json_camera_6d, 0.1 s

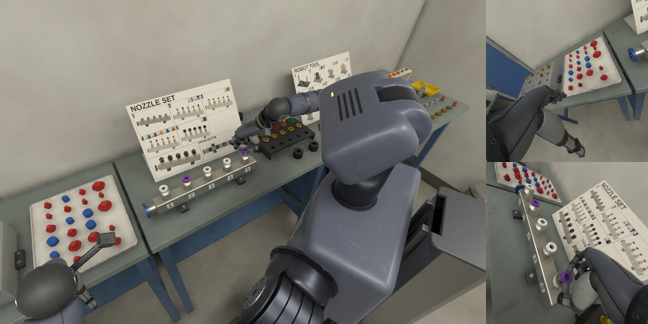R 7 -40 966, -1 72 70, -97 -18 18, 12, tips 17 28 106, 18 65 108, 6 45 64, -11 42 57, -22 41 52. L -366 276 561, -1 71 70, 83 40 -40, 96, tips 15 12 123, 21 -106 124, 4 -106 125, -13 -107 122, -28 -104 102. Base. Camera 761, 1 -71 -70
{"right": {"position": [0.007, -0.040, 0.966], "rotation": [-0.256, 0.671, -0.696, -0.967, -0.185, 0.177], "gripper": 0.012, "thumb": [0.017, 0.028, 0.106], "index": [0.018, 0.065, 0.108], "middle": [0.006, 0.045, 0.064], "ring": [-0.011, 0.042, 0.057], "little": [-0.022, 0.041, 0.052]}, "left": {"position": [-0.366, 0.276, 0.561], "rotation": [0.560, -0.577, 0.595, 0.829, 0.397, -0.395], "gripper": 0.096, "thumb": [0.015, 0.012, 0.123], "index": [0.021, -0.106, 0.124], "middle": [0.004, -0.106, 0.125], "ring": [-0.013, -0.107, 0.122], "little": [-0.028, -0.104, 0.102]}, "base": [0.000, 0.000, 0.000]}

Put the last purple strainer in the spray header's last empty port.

{"right": {"position": [0.007, -0.033, 0.972], "rotation": [-0.255, 0.672, -0.696, -0.967, -0.185, 0.176], "gripper": 0.000, "thumb": [0.017, 0.030, 0.105], "index": [0.018, 0.060, 0.106], "middle": [0.006, 0.045, 0.064], "ring": [-0.011, 0.042, 0.057], "little": [-0.021, 0.040, 0.052]}, "left": {"position": [-0.366, 0.276, 0.561], "rotation": [0.560, -0.577, 0.595, 0.829, 0.397, -0.395], "gripper": 0.096, "thumb": [0.015, 0.012, 0.123], "index": [0.021, -0.106, 0.124], "middle": [0.004, -0.106, 0.125], "ring": [-0.013, -0.107, 0.122], "little": [-0.028, -0.104, 0.102]}, "base": [0.000, 0.000, 0.000]}
